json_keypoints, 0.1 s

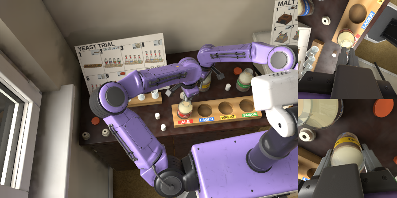R 562 -17 63, 0 0 -100, 68 -73 0, 68. L 416 102 201, 1 0 -100, -98 -21 -1, 7. Base. Camera -92 247 1193, 47 2 -88, -17 -98 -11
{"right": {"points": [561.6, -17.2, 183.1, 531.7, 15.6, 63.2, 591.7, -49.1, 63.0]}, "left": {"points": [414.4, 102.1, 321.0, 402.4, 99.2, 200.9, 429.2, 105.0, 201.2]}, "base": [0.0, 0.0, 0.000]}

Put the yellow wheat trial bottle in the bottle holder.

{"right": {"points": [561.9, -17.0, 188.9, 535.2, 12.0, 69.0, 588.5, -45.4, 68.8]}, "left": {"points": [414.4, 102.1, 321.0, 401.8, 99.0, 200.9, 429.9, 105.0, 201.2]}, "base": [-0.1, 0.0, 0.000]}
